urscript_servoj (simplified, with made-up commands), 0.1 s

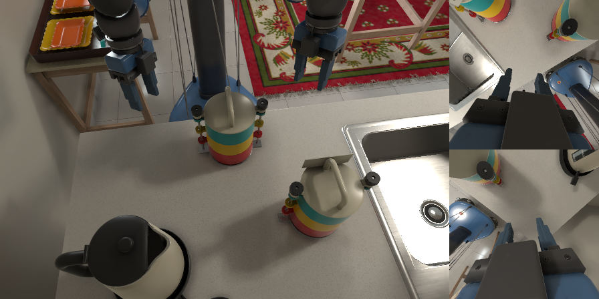R joints -3 36 89 0 -113 -53, 649 -191 218, 21 1 -98, 81 -57 17, 50. L joints -2 36 89 0 -113 -46, 652 196 219, 21 -1 -98, -72 -67 -15, 50. Torso joints 802. Base. Camera 1115 -52 724, -51 4 -86, 13 99 -3
right: servoj([-0.0440, 0.6282, 1.5531, -0.0027, -1.9747, -0.9275])
right: rq_move(119)
left: servoj([-0.0334, 0.6343, 1.5447, 0.0006, -1.9693, -0.8001])
left: rq_move(120)
set_torso([0.802])
set_base([0.000, 0.000, 0.0000])

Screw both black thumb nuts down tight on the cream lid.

right: servoj([-0.0447, 0.6319, 1.5463, -0.0050, -1.9750, -0.9273])
left: servoj([-0.0339, 0.6359, 1.5418, -0.0008, -1.9711, -0.8000])
set_base([0.000, 0.000, -0.0001])
